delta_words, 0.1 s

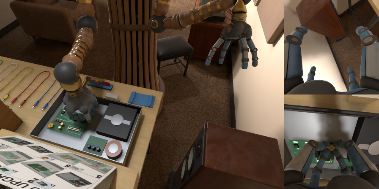R -264 700 430, 0 100 0, 55 0 -83, 20, tips 0 -20 179, 19 0 179, 0 20 179, -20 0 179. L 423 524 616, -2 82 -58, -100 0 2, 195, tips 0 110 179, 110 0 179, 0 -110 179, -110 0 179. Base. Camera 753, 0 78 63, 100 0 0

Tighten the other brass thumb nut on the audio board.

R right 0 tipaway 0 close 18t500528481i461501470m500460469r539500470 L right 0 B500500500
